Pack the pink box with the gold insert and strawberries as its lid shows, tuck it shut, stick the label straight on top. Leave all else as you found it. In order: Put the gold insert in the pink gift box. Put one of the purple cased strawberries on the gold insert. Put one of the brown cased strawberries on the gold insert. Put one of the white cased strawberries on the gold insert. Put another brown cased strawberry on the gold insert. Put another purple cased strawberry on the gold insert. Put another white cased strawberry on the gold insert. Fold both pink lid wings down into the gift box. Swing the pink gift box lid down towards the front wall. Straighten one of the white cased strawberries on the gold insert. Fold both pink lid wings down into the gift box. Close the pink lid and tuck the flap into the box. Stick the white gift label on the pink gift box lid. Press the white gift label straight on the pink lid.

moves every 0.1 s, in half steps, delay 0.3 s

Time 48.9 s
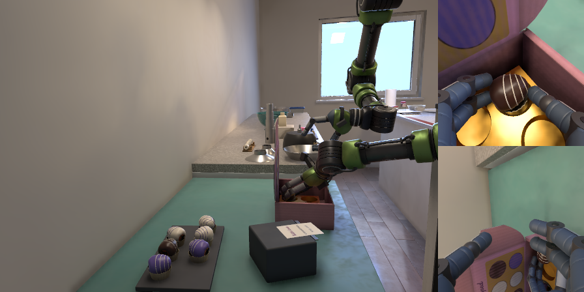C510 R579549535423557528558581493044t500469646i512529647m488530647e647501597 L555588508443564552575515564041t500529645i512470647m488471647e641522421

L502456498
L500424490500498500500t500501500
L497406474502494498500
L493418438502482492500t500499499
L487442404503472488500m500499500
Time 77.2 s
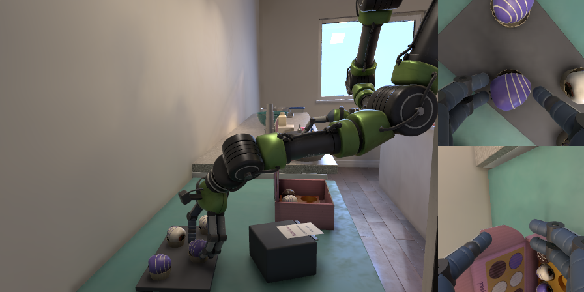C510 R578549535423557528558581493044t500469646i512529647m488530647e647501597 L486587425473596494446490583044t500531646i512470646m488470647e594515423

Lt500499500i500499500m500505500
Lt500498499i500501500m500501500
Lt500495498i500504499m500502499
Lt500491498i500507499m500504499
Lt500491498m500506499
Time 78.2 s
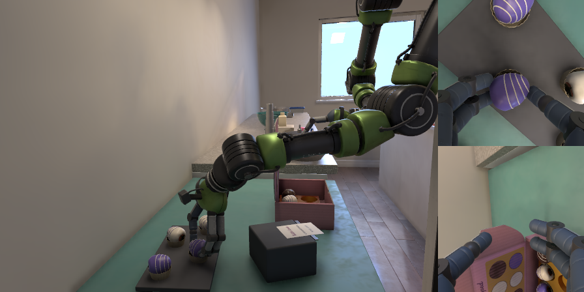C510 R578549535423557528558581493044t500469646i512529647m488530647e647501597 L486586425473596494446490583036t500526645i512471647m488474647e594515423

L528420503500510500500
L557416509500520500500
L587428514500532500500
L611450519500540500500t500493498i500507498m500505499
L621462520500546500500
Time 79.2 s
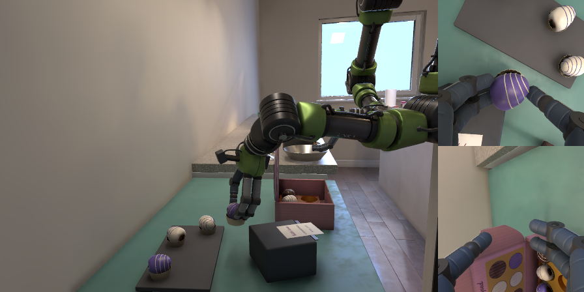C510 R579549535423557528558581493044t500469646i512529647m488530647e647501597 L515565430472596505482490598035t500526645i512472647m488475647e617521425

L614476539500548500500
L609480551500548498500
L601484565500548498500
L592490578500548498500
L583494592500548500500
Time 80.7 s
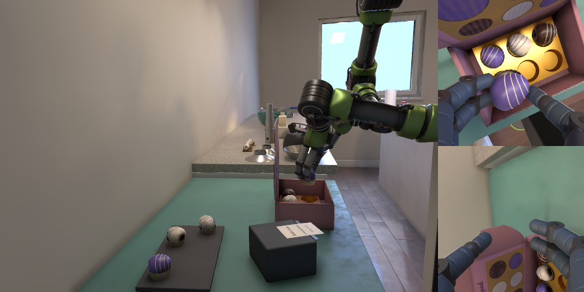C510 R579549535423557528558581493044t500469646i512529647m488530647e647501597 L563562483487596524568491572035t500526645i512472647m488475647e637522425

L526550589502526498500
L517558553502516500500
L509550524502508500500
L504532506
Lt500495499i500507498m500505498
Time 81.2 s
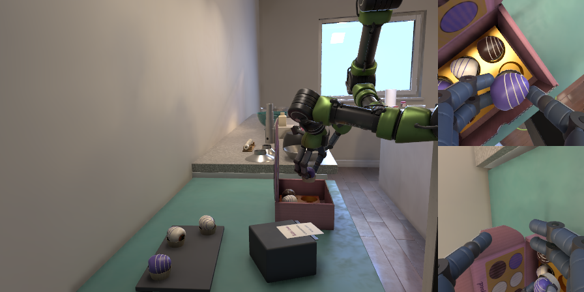C510 R578549535423557528558581493044t500469646i512529647m488530647e647501597 L569571505494596526583490555035t500526645i512472647m488475647e628522430

Lt500496499i500506498m500504498
hold
Lm500503499
L500502498i500505499
L500516498
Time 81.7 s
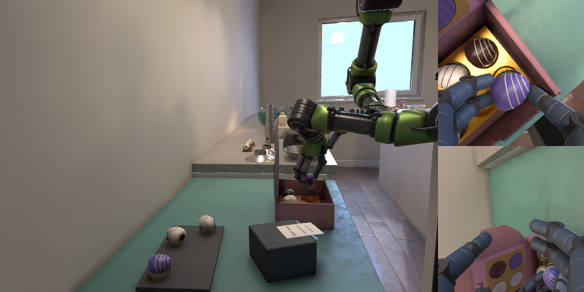C510 R579549535423557528558581493044t500469646i512529647m488530647e647501597 L570574505494596527583490554035t500527645i512473646m488476646e628522430

L500534498
L500548498
L500552498500498500500
L500550498
L500544498
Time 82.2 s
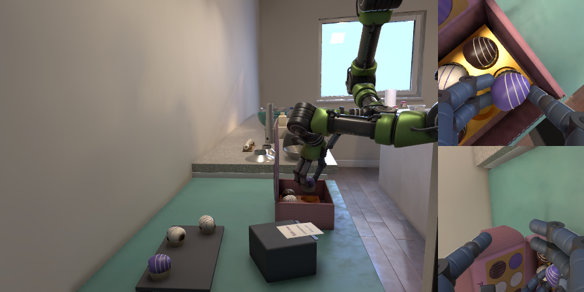C510 R579549535423557528558581493044t500469646i512529647m488530647e647501597 L569580506494596527583490554036t500527645i512473646m488476646e627522430

L502528498
L502514498
hold
hold
hold
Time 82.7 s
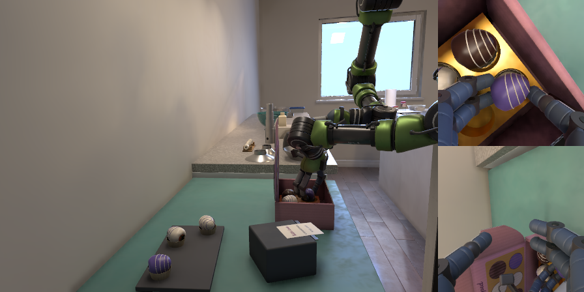C510 R579549535423557528558581493044t500469646i512529647m488530647e647501597 L569587506494596527583489555036t500527645i512473646m488476646e627522430

Lt500496499i500504499m500502500
Lt500499500i500501500m500501500
Lt500501500i500499500m500499500
Lt500502500i500498500m500498500
Lt500503500i500497500m500497500
Lm500497500
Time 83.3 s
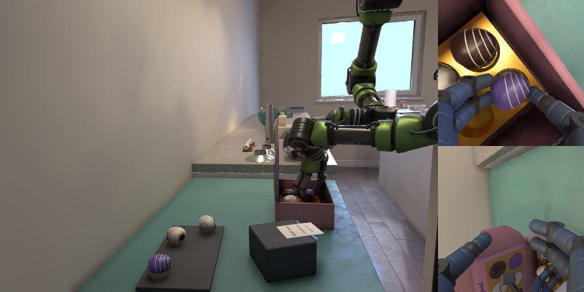C510 R579549535423557528558581493044t500469646i512529647m488530647e647501597 L569587505494596527583490555037t500528645i512472646m488475646e627522430

Li500499500
Li500501500m500498500
L502496498i500501500m500498500
L502476498
L500452496t500501500m500498500
L497422486500498500500
L490406468500494502500
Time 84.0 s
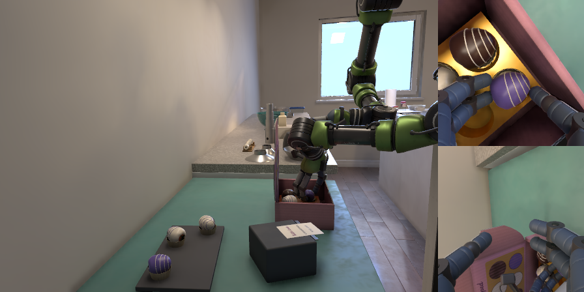C510 R579549535423557528558581493044t500469646i512529647m488530647e647501597 L569587505494596527583490555043t500530645i512470646m488472646e627522430

L481420433500486502500m500499501
L469448399500476504500
L462474376500470504500i500499500
L460486366500468504500
L457492364500470504500
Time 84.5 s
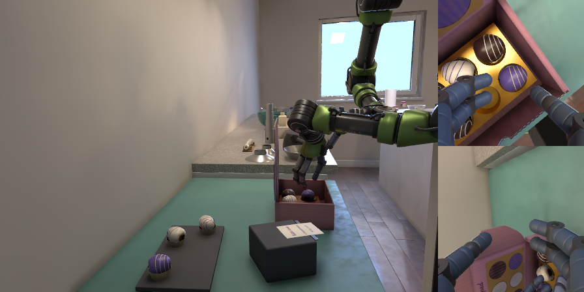C510 R579549535423557528558581493044t500469646i512529647m488530647e647501597 L567571499492596527580490559044t500531645i512470646m488470646e631522427

L457494364498470506500
L457494364498468506500
L457494364498468506500
L453494364498466504500
L446494368496466502500
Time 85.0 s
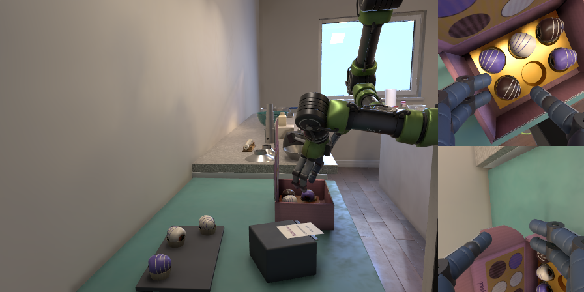C510 R579549535423557528558581493044t500469646i512529647m488530647e647501597 L558569472484595525566492575045t500531645i512469646m488469647e640522426

L430494377496466498500
L413494390494464496500
L394496409494462490500
L381496432491460488500
L370500468491460486500
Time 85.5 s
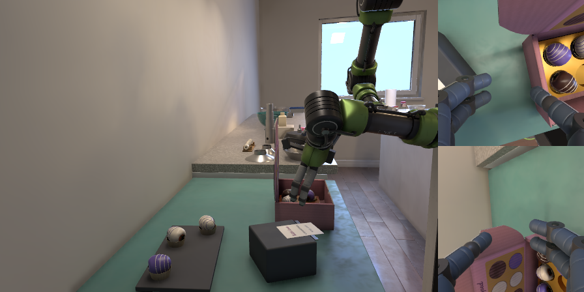C510 R579549535423557528558581493044t500469646i512529647m488530647e647501597 L544567443477596518544493590045t500531645i512469646m488469647e634522428

L368504504489458486500
L374508542487460489500
L379510568485460489500
L386510586484462491500
L388512591484462491500
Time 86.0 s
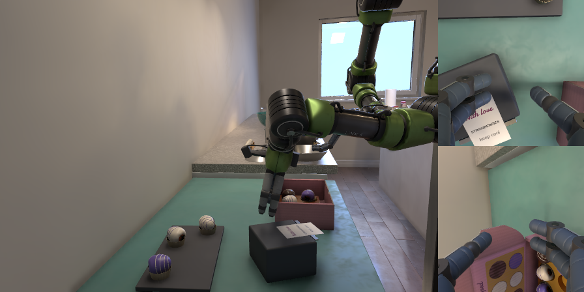C510 R578549534423557528558581493044t500469646i512529647m488530647e647501597 L518568436483598506516497599045t500531645i512469646m488469647e610520425

L392514589486464493500
L398520583488466493500
L425532564490474496500
L454542540494484498500
L481536519
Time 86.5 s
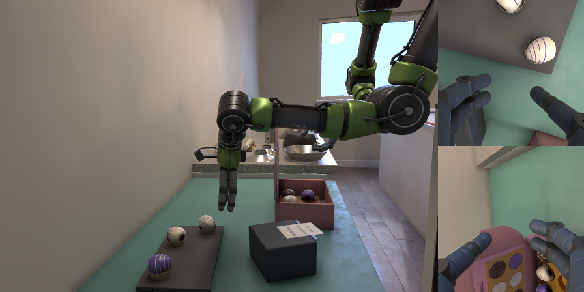C510 R578549535423557528558581493044t500469646i512529647m488530647e647501597 L495571453492599491489508599045t500531645i512469646m488469647e587512432

hold
hold
hold
L504500498500500500500
hold
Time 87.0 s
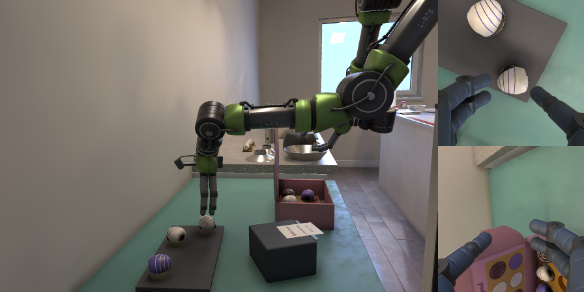C510 R578549535423557528558581493044t500469646i512529647m488530647e646501597 L488577458493599488482511598045t500531645i512469646m488469647e580507435

L502506500t500504500i500497500m500497500
L504514502
L504526502
L504534502
L504540500m500499500
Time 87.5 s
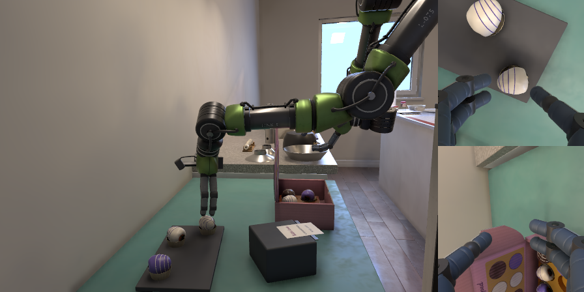C510 R578549535423557528558581493044t500469646i512529647m488530647e646501597 L488578458494599488482511598047t500533645i512468646m488468647e580507435

L502542500
L502534500
L502520500
hold
hold
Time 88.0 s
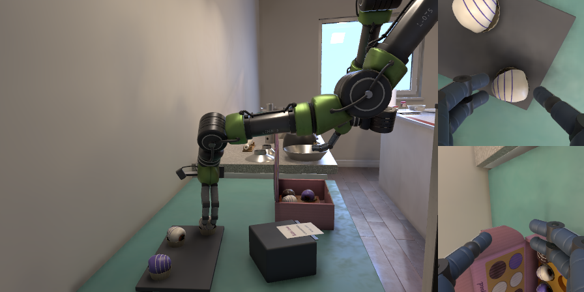C510 R578549535423557528558581493044t500469646i512529647m488530647e646501597 L489585459494599488482511598051t500535645i512467646m488466647e578506436

hold
Lt500496500i500504500m500504500
Lt500495500i500505500m500505500
Lt500495500m500505500
Lt500495500i500505500m500505500
Lt500495500i500505500m500506500
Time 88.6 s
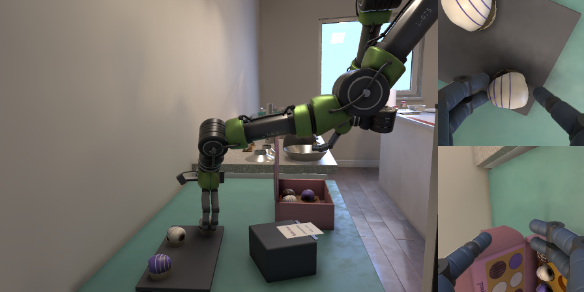C510 R578549535423557528558581493044t500469646i512529647m488530647e646501597 L489587459493599488482511598048t500533645i512468646m488468647e578506436

Lt500495500i500505500
Lt500499500i500500501m500501500
Lt500496499i500502500m500503499
Lt500493498i500505499m500506498
Lt500491497i500507498m500508498
L502498498
L502496498t500491498i500507498m500508498
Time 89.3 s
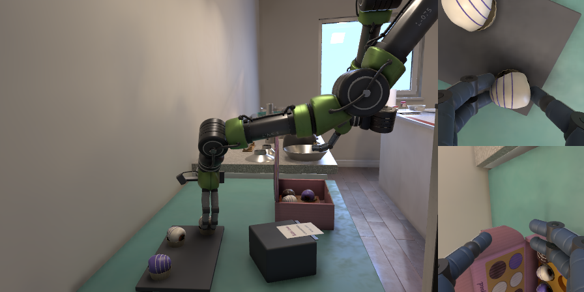C510 R578549535423557528558581493044t500469646i512529647m488530647e646501597 L489587459493599488482511598037t500528645i512474647m488473647e578506436

L502490498t500493499i500505499
L502474498t500495499i500504499m500506499
L504458498
L517432489500498500500
L537416478500496500500
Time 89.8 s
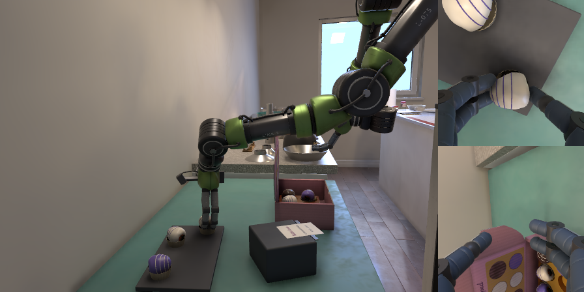C510 R578549535423557528558581493044t500469646i512529647m488530647e646501597 L489587459493599488482511598035t500526645i512475646m488474647e578506436

L566422459500492500500
L591440444500490500500t500494499i500505499
L609460435502488500500t500493498m500507498
L617468430502486500500t500492498i500506498m500508498
L617472430500486500500
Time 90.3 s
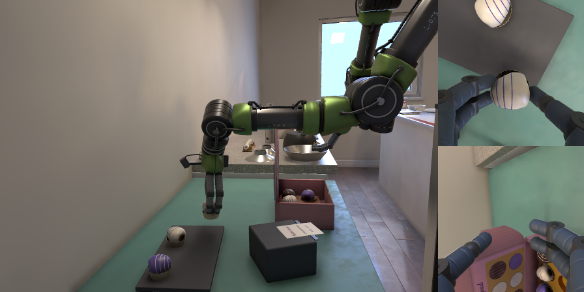C510 R578549535423557528558581493044t500469646i512529647m488530647e646501597 L495573455493599488479510597035t500527645i512475646m488474647e591513433

L617472430500486498500
L615472430500486498500
L617474432500486498500
L622476446500486500500
L625480468500488500500
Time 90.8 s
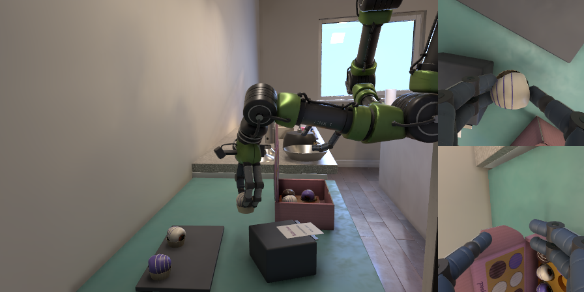C510 R579549535423557528558581493044t500469646i512529647m488530647e647501597 L519566441494599488470509595035t500526645i512475646m488474647e615521428

L621488508500490500500
L612496549498492500500
L590502586498494500500
L569504609
L550506622500496500500t500495499i500503499m500505499
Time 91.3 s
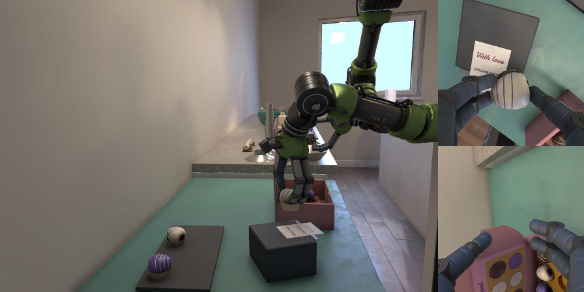C510 R579549534423557528558581493044t500469646i512529647m488530647e647501597 L544562434495599488462509592034t500526645i512475646m488474647e640522428

L542508626t500494499i500504499
L538508628502496498500m500506498
L538508630t500492498i500505499m500507498
L536508630i500506499
L538510628
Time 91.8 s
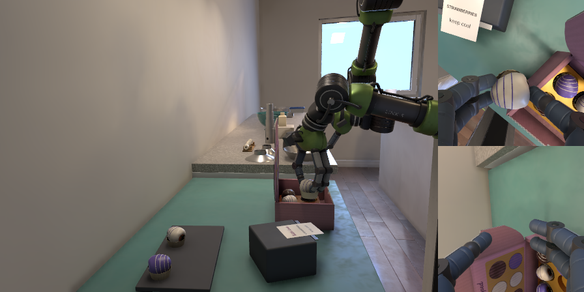C510 R579549535423557528558581493044t500469646i512529647m488530647e647501597 L557563460495599486459510591035t500527645i512475646m488474647e647521422

L534522621502498500500
L531538605
L521552571
L514556537
L507542512
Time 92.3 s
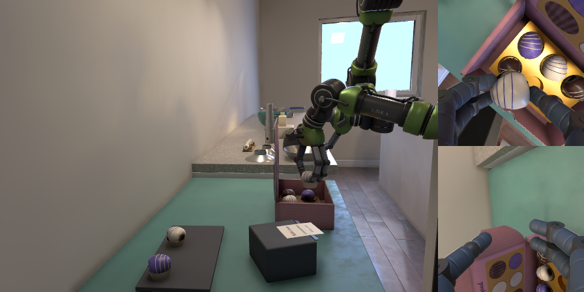C510 R579549535423557528558581493044t500469646i512529647m488530647e647501597 L564567486496599486458511590034t500526645i512475646m488474646e638522421

Lt500493499i500504499m500506499
L502506498500500500500t500495499i500503499m500505499
hold
hold
Li500504499
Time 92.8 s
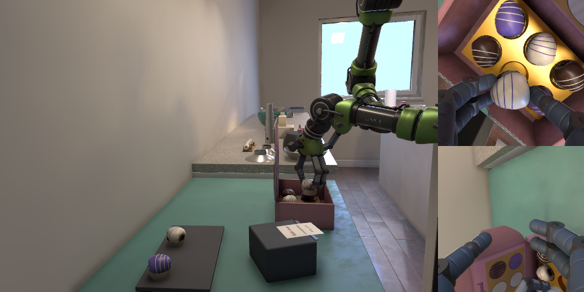C510 R579549535423557528558581493044t500469646i512529647m488530647e647501597 L566575491496599487457510590035t500527645i512475646m488474646e637522422

L500508498
L500526498
L500542498
L500552498
L502550498
L502548498
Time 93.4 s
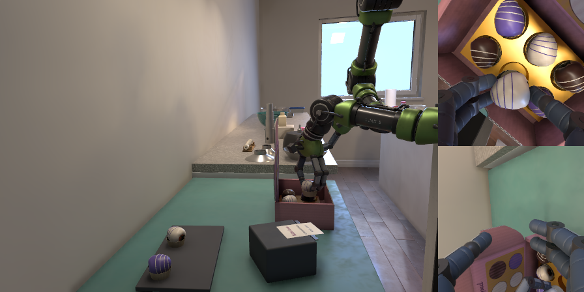C510 R579549535423557528558581493044t500469646i512529647m488530647e647501597 L566578491496599486457511590035t500527645i512475646m488474646e636522422

L502538496
L500522490
L499508488
hold
Lt500493498
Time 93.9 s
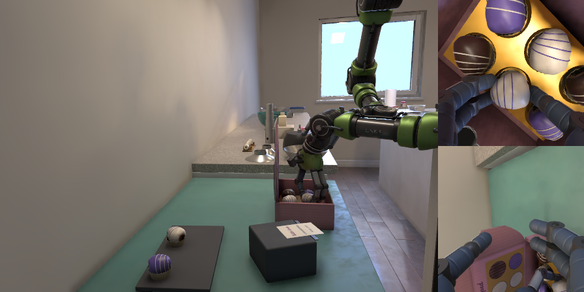C510 R579549535423557528558581493044t500469646i512529647m488530647e647501597 L566587491497599486457511590035t500527645i512475646m488474646e636522422

L500502496t500492498i500505499m500506499
Li500506499m500507499
Li500505499
Rt500504500i500497500m500496500 Lt500494499i500504499m500505499
Rt500503499m500497499 Lt500498500i500501500m500502500
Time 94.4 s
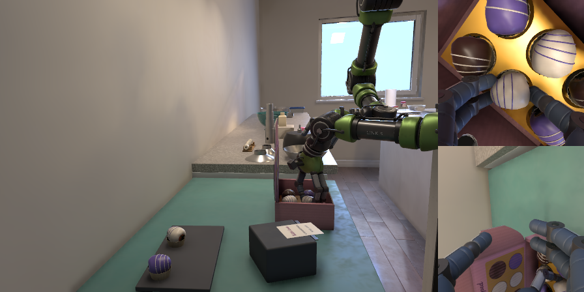C510 R579549535423557528558581493044t500469646i512529647m488530647e647501597 L565588490496599487457510590035t500526645i512475646m488474647e637522422

Rt500503500i500497500m500497500 Lt500501500i500499500m500499500
Rt500503500m500498500 Lt500502500i500498500m500498500
Rt500506499i500496499m500496499 Lt500504500i500497500m500497500
Rt500501500i500499500m500499500 Lt500503500i500497500
Rt500499500
Lt500503501
R500500500498502500500i500501500m500501500 L502496498
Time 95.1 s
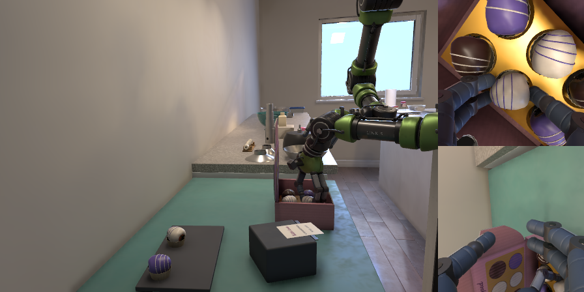C510 R579549535423557528558581493033t500475645i512525646m488525646e647501597 L565588490496599487457510590039t500528645i512473646m488471647e637522422

R494500506488512499500 L502478498t500503501
R488502511476524499500 L500456498
R485504515466534498500 L498422494502502502500
R485504517462540500500 L495400484502508506500t500499500
R485504517458542500500 L490410466505518514500t500499500i500499500
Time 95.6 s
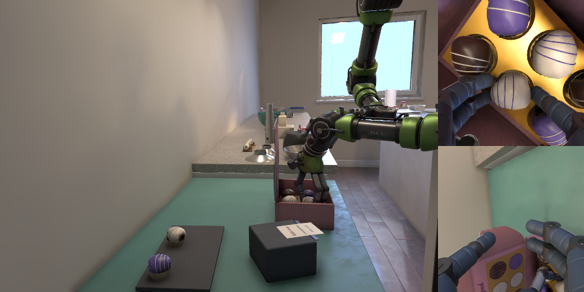C510 R578549535424559529558581489035t500473645i512526646m488526646e651502595 L565586490496599487457511590043t500531646i512471646m488470647e637522421

R483504519454544502500 L486436449505528522500t500500499
R483504519452548502500 L483464441505530524500t500501500
R483506519450552500500 L483478445505530524500t500501500
R483506519446554501500 L484484449507528522500
R481506521444556501500 L484486451507528522500
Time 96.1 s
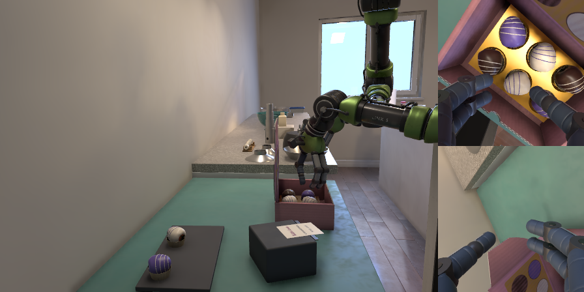C510 R574551540434569531547569446036t500473645i512526646m488526646e665505583 L563569483485598491469504595043t500531645i512470646m488470647e644521417

R481506521442560503500 L484486449505526520500
R483504521442562503500 L484486451505526520500
R483504519440562503500 L484486451505526522500
R481504519440562503500 L484488451505526522500
R481504519442562501500 L482488453505526522500
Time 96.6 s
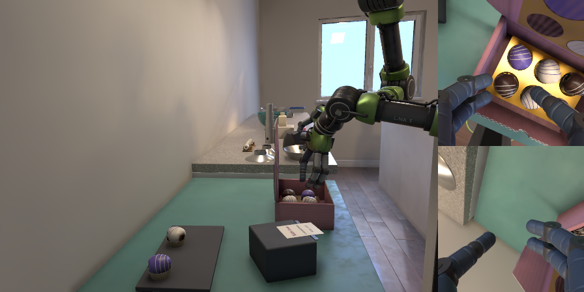C510 R571552544445579526520543412036t500473645i512526646m488526646e673510566 L559566474471596499486497599044t500531645i512470646m488470647e654518415

R481504519442560501500 L480486455505526522500
R481504519442558501500 L478486457505528522500
R481506519442556503500 L478486457505528522500
R481506517444554503500 L476486459507528522500
R481508517444552503500 L474486459507526522500
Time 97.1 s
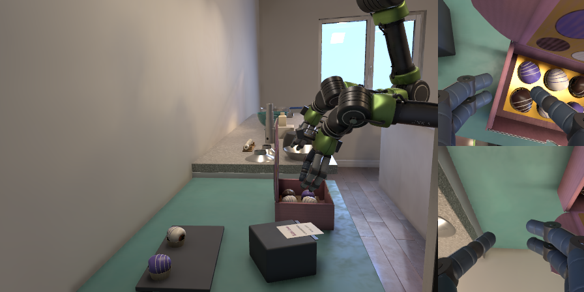C510 R567554548453588511473497404036t500473645i512526646m488526646e671515548 L555563463456589511508492599044t500531645i512470646m488470647e662517421

R481510515444552503500 L472486461505526522500
R481512513444552505500 L470486463505526522500
R481512511444552507500 L468486465505526522500
R482512509442554507500 L466486466505526522500
R482512505440554507500 L466486468505526520500
